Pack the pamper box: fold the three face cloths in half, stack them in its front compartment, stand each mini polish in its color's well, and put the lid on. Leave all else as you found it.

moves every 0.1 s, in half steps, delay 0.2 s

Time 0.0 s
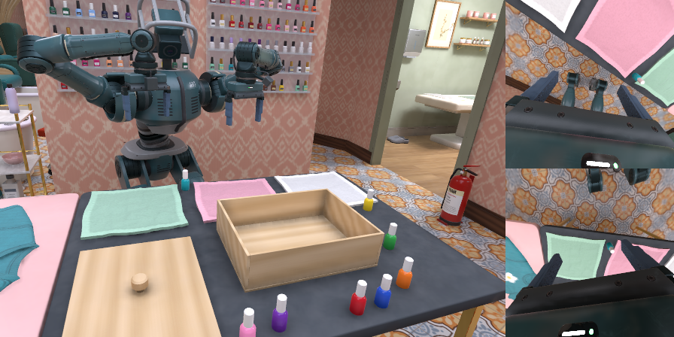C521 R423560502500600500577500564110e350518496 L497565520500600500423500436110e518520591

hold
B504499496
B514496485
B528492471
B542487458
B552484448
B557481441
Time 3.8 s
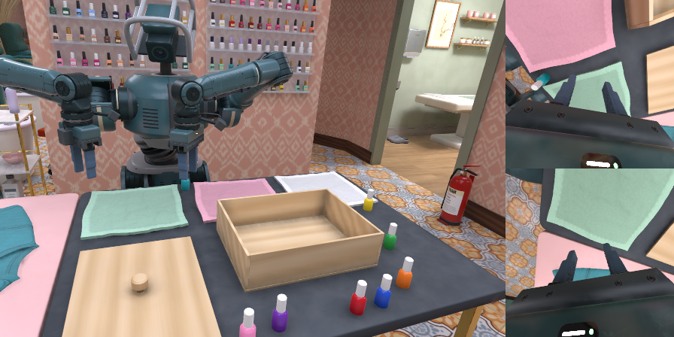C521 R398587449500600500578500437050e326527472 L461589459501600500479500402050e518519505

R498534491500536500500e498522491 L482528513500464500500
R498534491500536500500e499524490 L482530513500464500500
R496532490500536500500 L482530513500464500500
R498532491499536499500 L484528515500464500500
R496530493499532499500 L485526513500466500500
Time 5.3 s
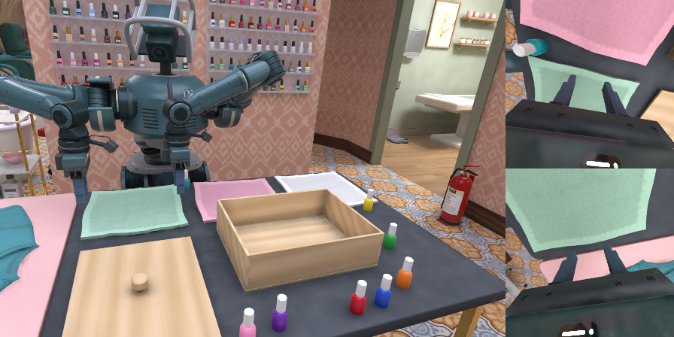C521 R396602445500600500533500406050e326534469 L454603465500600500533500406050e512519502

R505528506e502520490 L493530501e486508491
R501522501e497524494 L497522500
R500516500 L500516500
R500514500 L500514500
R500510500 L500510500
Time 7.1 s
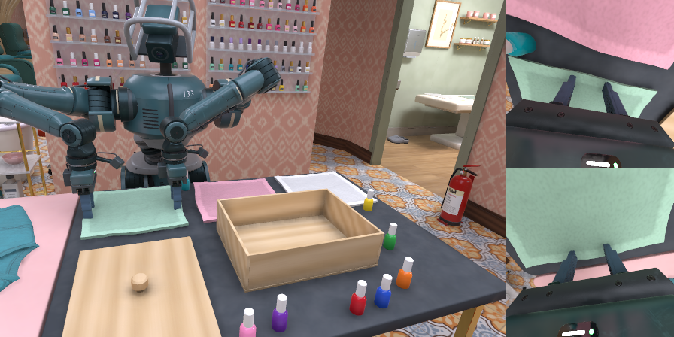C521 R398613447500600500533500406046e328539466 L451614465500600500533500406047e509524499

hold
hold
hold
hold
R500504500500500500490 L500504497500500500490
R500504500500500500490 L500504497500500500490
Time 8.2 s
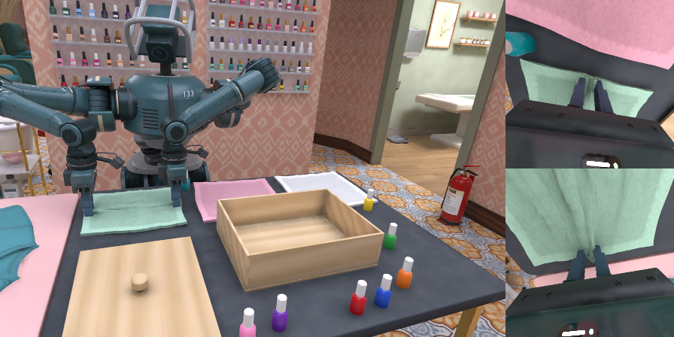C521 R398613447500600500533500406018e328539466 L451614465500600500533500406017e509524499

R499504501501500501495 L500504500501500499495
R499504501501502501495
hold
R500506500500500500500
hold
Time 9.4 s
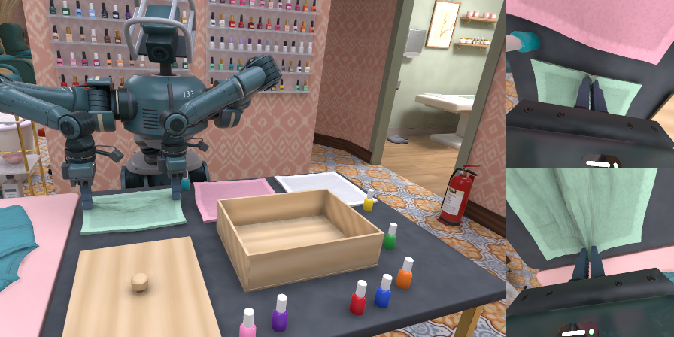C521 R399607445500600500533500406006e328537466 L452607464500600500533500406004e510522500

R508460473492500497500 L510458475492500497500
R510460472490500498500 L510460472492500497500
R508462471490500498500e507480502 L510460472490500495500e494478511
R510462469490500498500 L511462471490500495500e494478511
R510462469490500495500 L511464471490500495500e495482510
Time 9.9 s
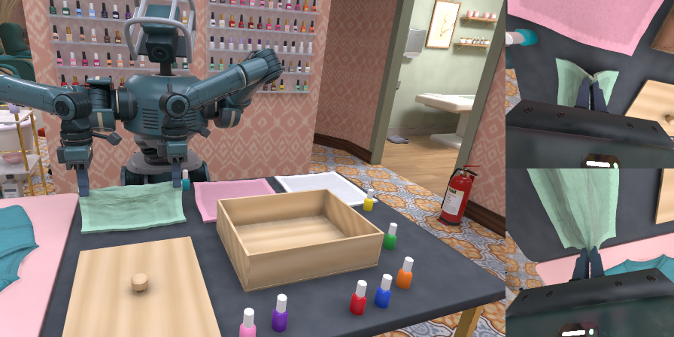C521 R401595439502600495533494406006e329534467 L454596458502600495533494406004e510517503

R510466469490500495500 L511468471492500497500e497488508
R511470468489500497500 L511472468489500497500
R512476465489500497500 L513476467489500497500
R513480464489500497500 L513478464489500497500
R512482462489500497500 L515480462490500495500
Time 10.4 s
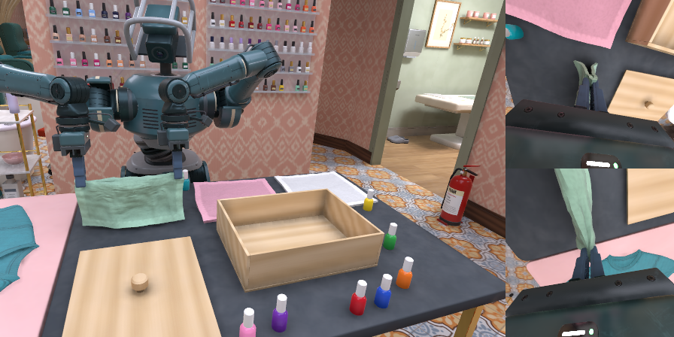C521 R404586431505599486533485407005e331530467 L457587450505599486533485407004e509513505

R512482462489500497500 L515482462490500495500
R512484465489500497500 L513484467489500497500
R508490476 L510490478
R503496492496500498500
L501500499499500499500
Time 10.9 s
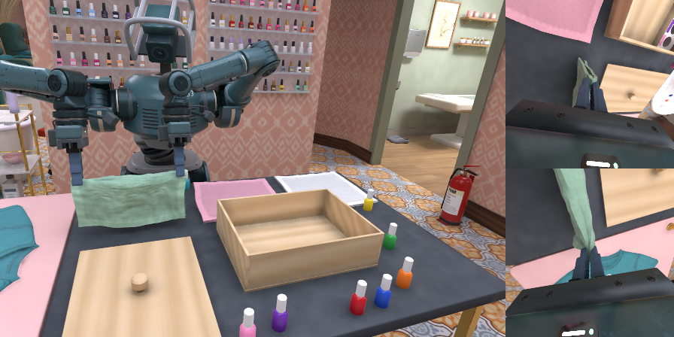C521 R407581422508597477532476408005e334529465 L460581440508597477532476408004e508513505

hold
R499500499
hold
hold
hold
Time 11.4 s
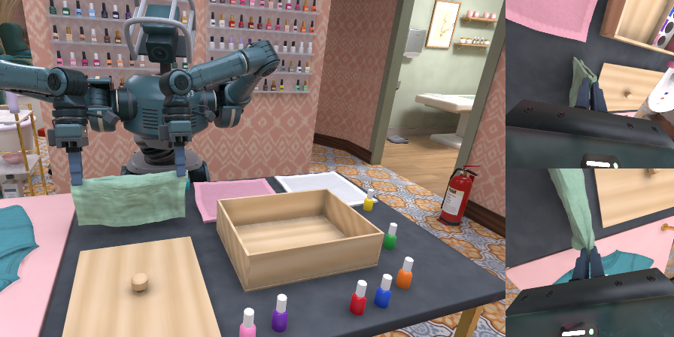C521 R407580421509597476532474409005e334529465 L461581439508597475532474409004e507513505

hold
hold
hold
hold
hold
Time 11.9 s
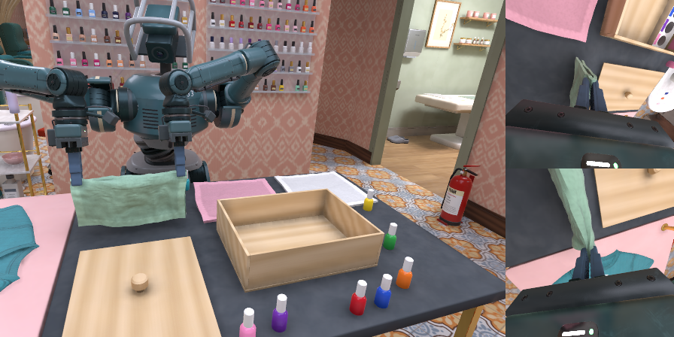C521 R407580421509597476532474409005e334529465 L460581439508597475532474409004e507513505

hold
L500500500
hold
hold
hold
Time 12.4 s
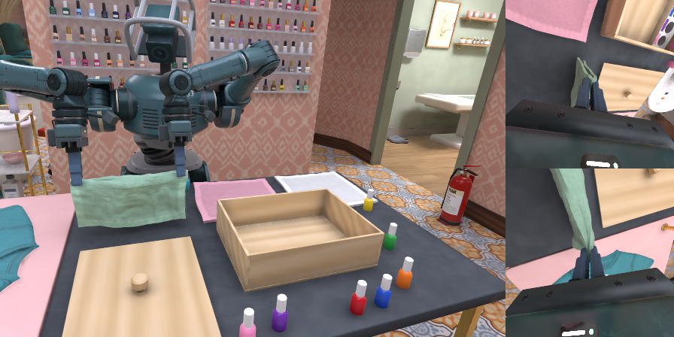C521 R407581421509597476532474409005e334529465 L460581439508597475532474409004e507513505

hold
hold
hold
hold
hold
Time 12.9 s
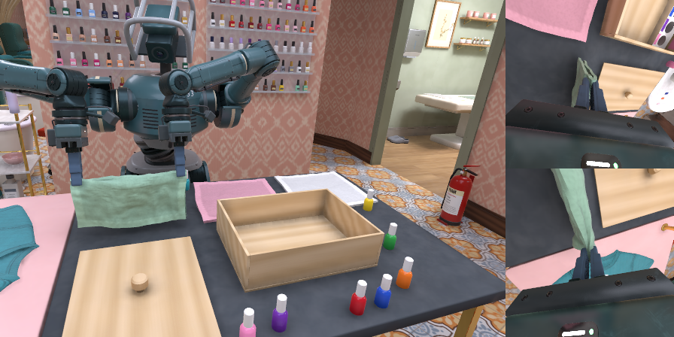C521 R407581421509597476532474409005e334529465 L460581439508597475532474409004e507513505

hold
hold
hold
hold
hold
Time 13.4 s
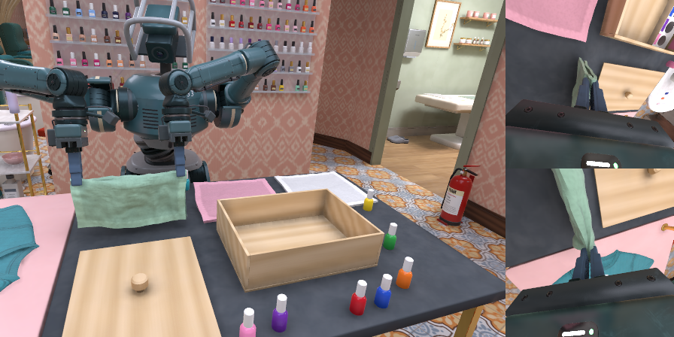C521 R407581421509597476532474409005e334529465 L460581439508597475532474409004e507513505

hold
hold
hold
hold
hold
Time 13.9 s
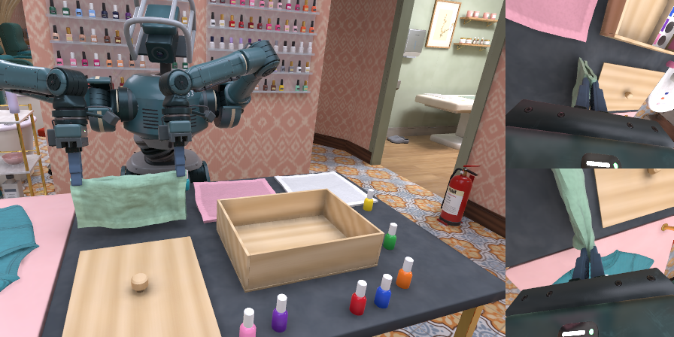C521 R407581421509597476532474409005e334529465 L460581439508597475532474409004e507513505

hold
R498514504 L500514503
R497526508 L498528507
R495532510 L497534511
R494530514e493502504 L497528514
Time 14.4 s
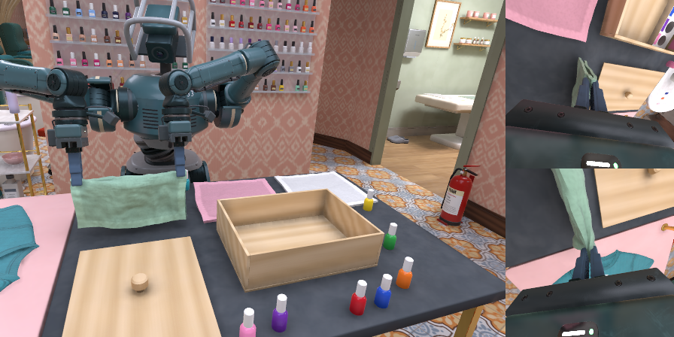C521 R407581421509597476532474409005e334529465 L460582439508597475532474409004e507513505

R493526520e487504506 L493524520
R492520524497500500500 L493520522499500499500
R492518527 L492518527
R490516528497500500500 L490516528496500498500
R489516529497500500500 L492518529
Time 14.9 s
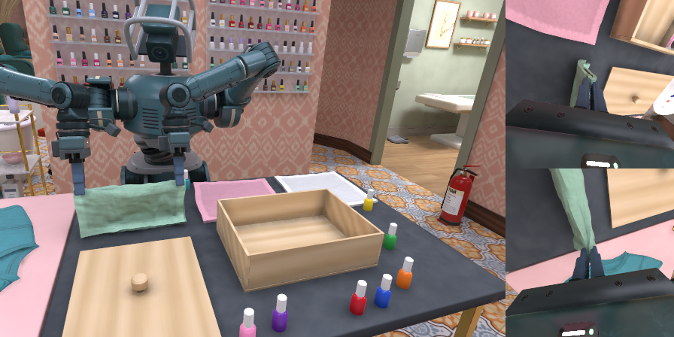C521 R406589425509596475532474409005e331531466 L459589444509596475532474409004e508514504

R489518529496500498500 L490518528496500498500
R490520528 L492520527
R490522525497500500500 L492520527499500499500e488488505
R490522525497500500500 L492522527497500497500e487488504
R490522525496500498500 L490522525496500498500
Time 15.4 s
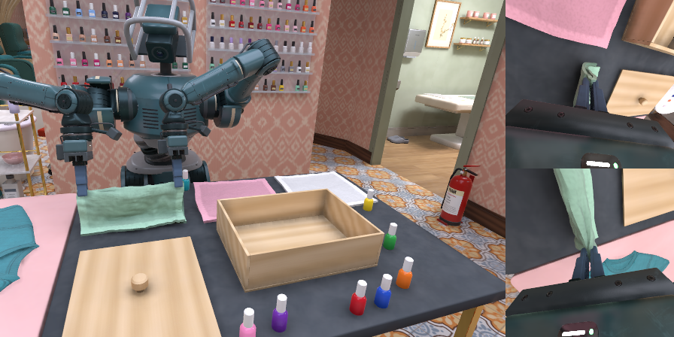C521 R403593433510596473532471410005e326534469 L456594451509596472532471410004e508512506

R492522524 L492524524496500498500
R493524522497500500500 L493524522
R492526521497500500500 L492526521497500500500
R492526521496500498500 L492526521496500498500
R492526521 L493526520
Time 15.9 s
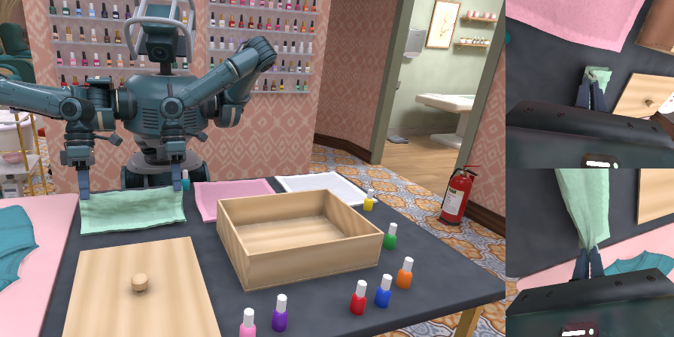C521 R401599439510595470531469410005e322537471 L454600457510595470531468410004e505510506

R492526521496500498500 L493526520496500498500
R492526521 L493526520
R492524521e493504507 L492522521
R493522520 L492522521
R493518520 L495520518
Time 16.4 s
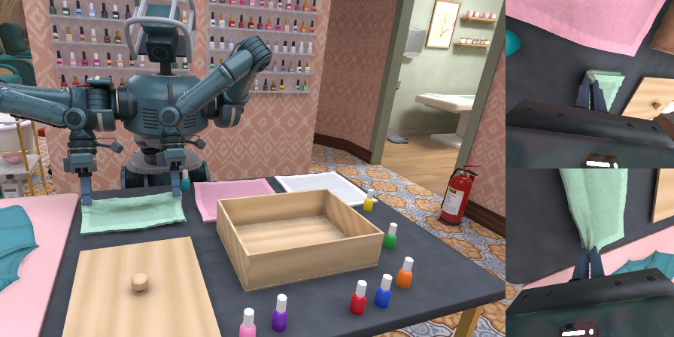C521 R399606444511594468531466411005e319541473 L452607463511594467531465411004e501510504

R495512513 L498514513
hold
hold
L500500500
hold
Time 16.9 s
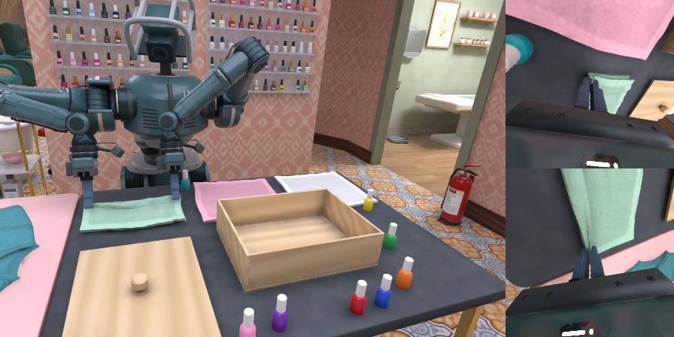C521 R398610448511594468531466411005e318542474 L451611467511594467531466411004e499511503

hold
R500500500500500500540 L500498500500500500540
R500498500500500500540 L500498500500500500540
R499496501500500500540 L499496501500500500537
R498492504500500500530 L498492504
R498486507 L498484507
R498480507 L498478507
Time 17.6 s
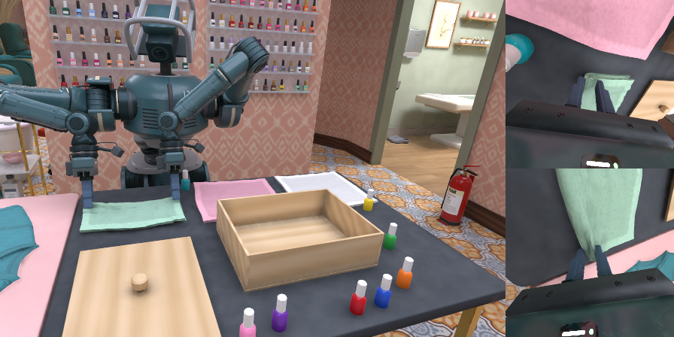C521 R397610448511594468531466411025e318542474 L451610467511594468531466411026e499511503

R497476503506500503500 L498476504506500500500e507488510
R500474500511500503500 L500476500511500503500e514494509
R502474496513500505500 L501474499515500505500e522502507
R502474496514500506500 L500472497515500505500
R502468493521500508500 L502468493521500508500
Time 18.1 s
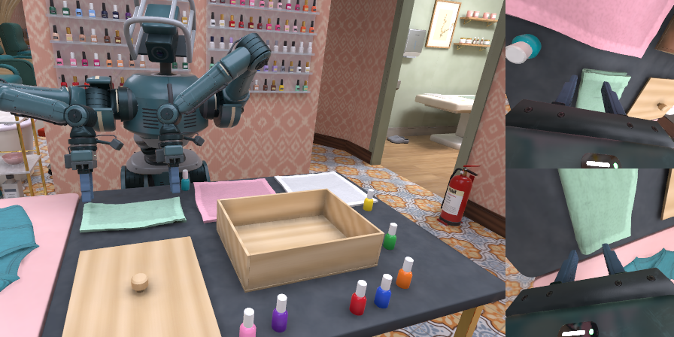C521 R397604449510595471531470410046e318541475 L450605468510595471531469410046e501508506

R503462489528500510500 L505462490528500510500
R505458485532500511500 L508458488532500511500
R505460487531500510500 L503462489531500510500
R505476493520500507500 L502476493520500507500
R501492499
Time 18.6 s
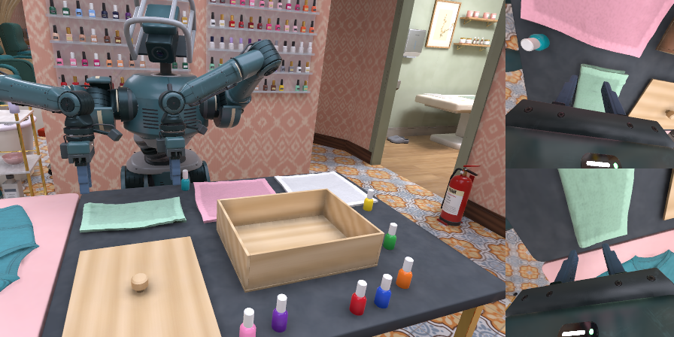C521 R398595447503600492533491406046e324535471 L451596466503600491533491406046e510513506

L500498500
L500500500500500500500
hold
hold
hold
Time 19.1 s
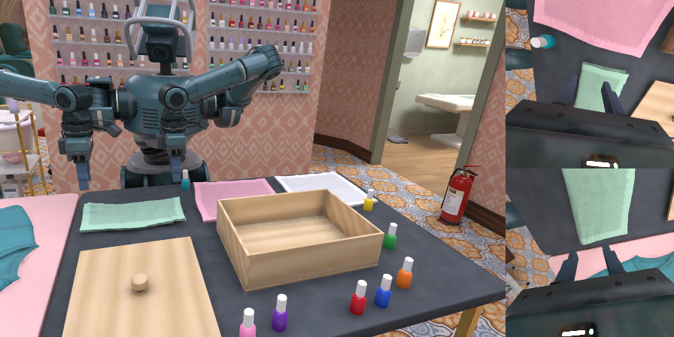C521 R398592446500600500533500406046e327533469 L452593465500600500533500406046e511515505

B500503500
B501508500
L500500500 B502515500
B503521500
B503526500
B504529500
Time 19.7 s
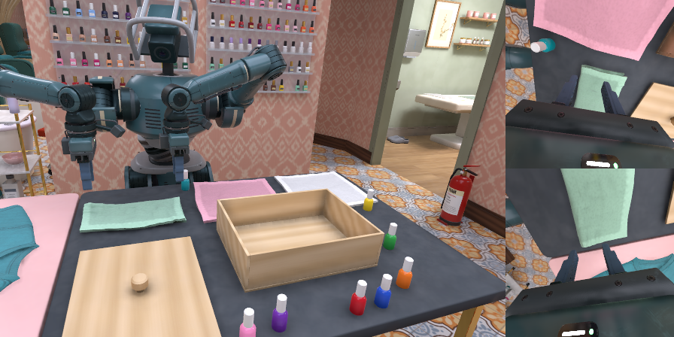C521 R401592447500600500533500406046e330533470 L454593465500600500533500406046e514515505

B504533499
B505536499
B505537499
B505537500
B505536500
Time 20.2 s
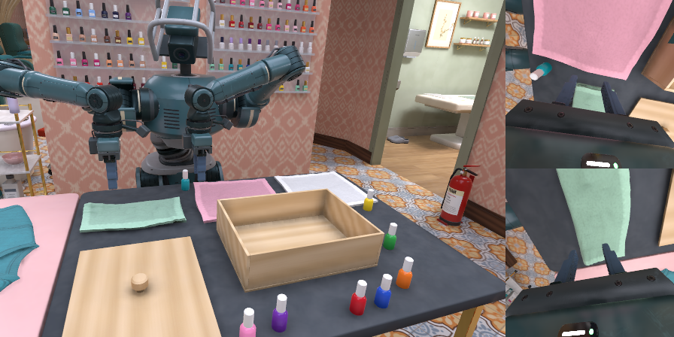C521 R417592450500600500533500406046e345533473 L470593469500600500533500406046e529515508

B505534500
B505532500
B504528500
B503523499
B502518499
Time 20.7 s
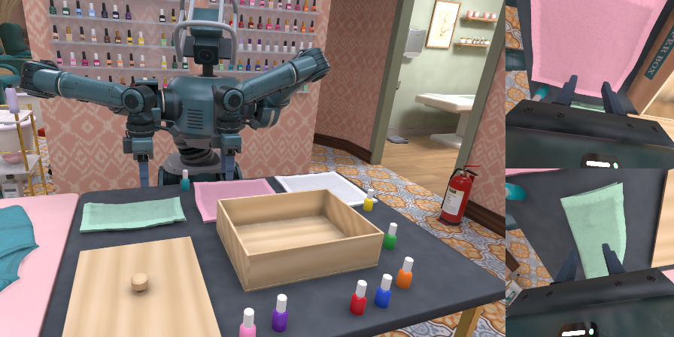C521 R435592454500600500533500406046e364533477 L488593472500600500533500405046e548515512

B502513500
B501507500
hold
hold
hold
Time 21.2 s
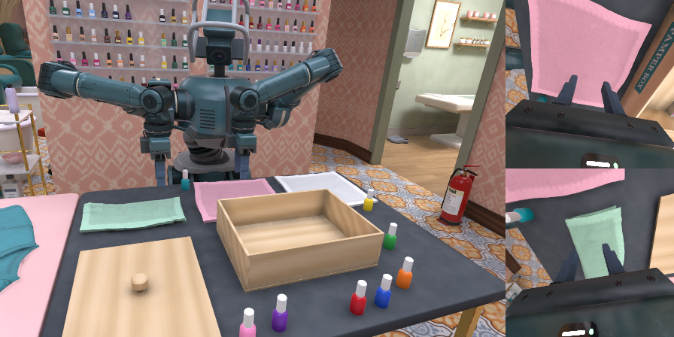C521 R444592456500600500533500406046e372533479 L497593474500600500533500405046e556515514

hold
R504502502 L504502502
R519508512 L519508512
R537516526500502500500 L539516522500502500500
R549520533 L548520526
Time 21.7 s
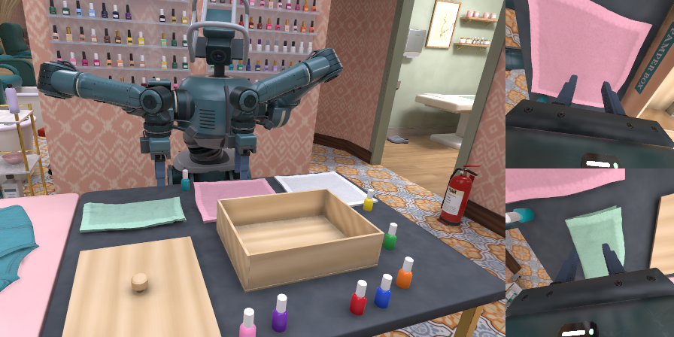C521 R444593456500600500533500406046e372533479 L497593474500600500532500405046e556515514

R549522533500502500500 L550522528500502500500
R548524532500504500500 L550522528500502500500
R548522532e545486478 L550520528500504500500
R549522533e548486478 L550520525
R548522532500502497500e552490480 L550520525500502500500
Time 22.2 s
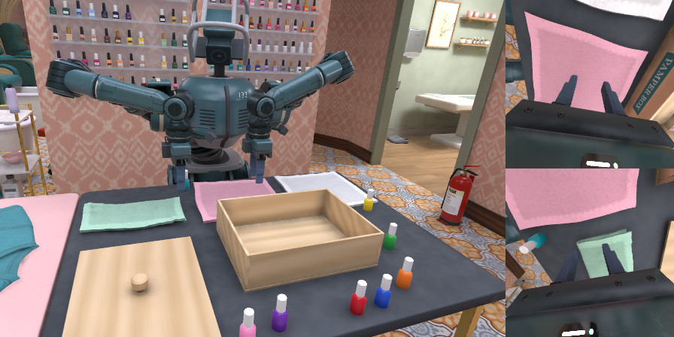C521 R456598464499600500530500405046e381531473 L509598481500600500531500405046e567516519

R550522531500504497500 L548520526500502500500
R547520531 L545520526
R529512520 L529512517501502499500
R510504508 L511504506
R500500500
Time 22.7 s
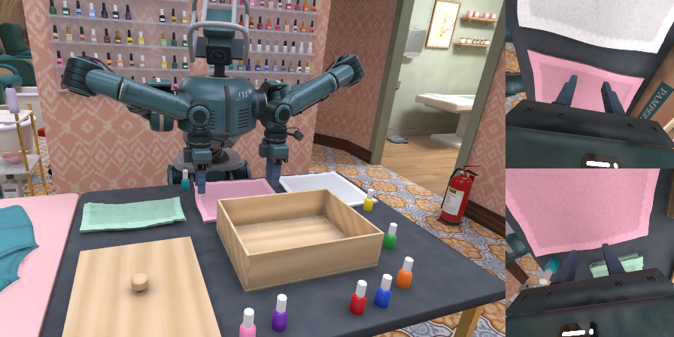C521 R468604472500600500528500404046e395528467 L522604488500600500529500404046e578519527

hold
R500502500 L500504500e496494501
R496512501 L501516501
R493526504 L503528500
R493532504 L504534502
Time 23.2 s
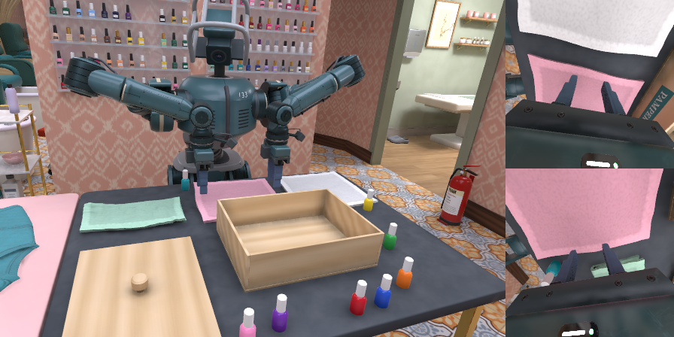C521 R469604473501600500529500404046e396528467 L522604489500600500528500404046e578519528

R493532504 L504534502
R496524504 L501528501
R499518501 L500520500
R500516500 L500516500
R500514500 L500514500
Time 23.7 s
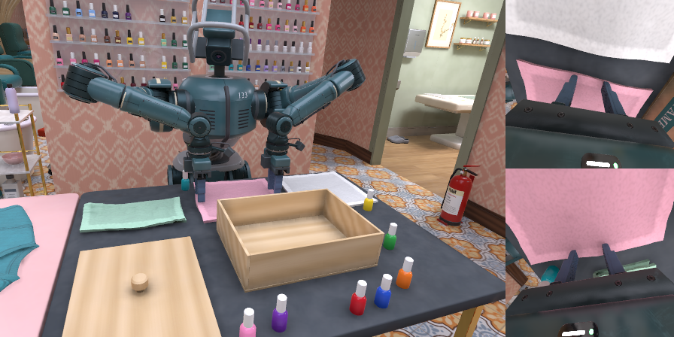C521 R467611474501600500528500404046e396532466 L523612489500600500528500404046e578522525

R500510500 L500510500
hold
hold
R500504500501500501490 L500504500500500500490
R500504500501500501490 L500504500500500500490
R500506500500500500490 L500504500500500500490
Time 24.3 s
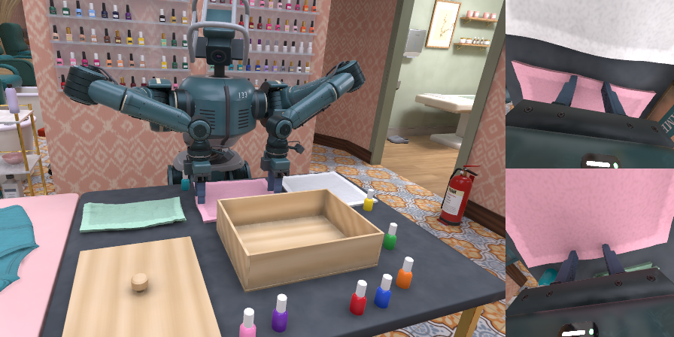C521 R467613474501600500528500404046e397533465 L523614489500600500528500404046e578523524

R500506500500500500490 L501504499500500500490
R500504500500500500490 L501504499500500500495
R500504500500500500490 L501506499500500500503
hold
hold
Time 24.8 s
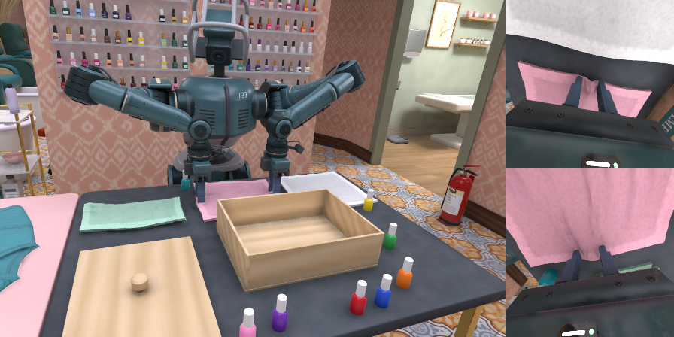C521 R467613474500600500529500404029e397533465 L523614489500600500528500404027e578523525

R500506500500500500503
hold
hold
R500500500 L500500500
hold
hold
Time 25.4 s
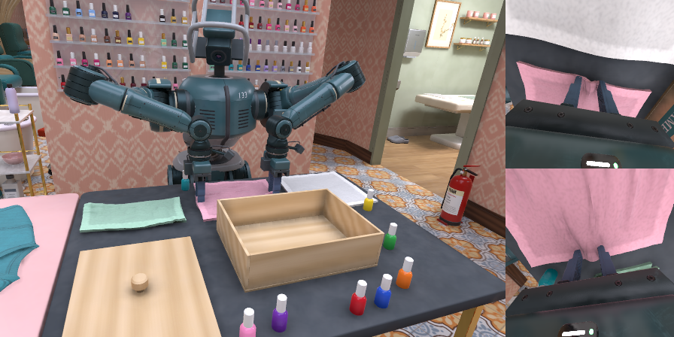C521 R467613474500600500528499404030e397533465 L523614489500600500528500404030e578523525

R500502500 L500502500
hold
R500502500500500500490 L500502500500500500490
R500504500500500500490 L500504500500500500490
R500506500500500500490 L500506500500500500490
R500506500500500500490
R499504499500500500492 L500504500500500500490
